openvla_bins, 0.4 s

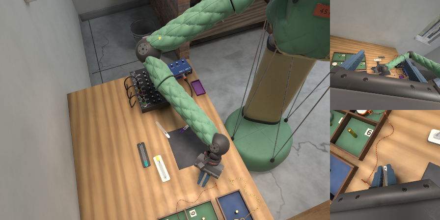R 161 318 1047, -25 87 43, -84 -42 35, 12. L 415 87 461, -90 6 43, 7 -96 28, 110. Camera 1896, -8 -55 -83

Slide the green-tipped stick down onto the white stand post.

126 122 132 125 127 129 19 128 128 128 128 128 128 255
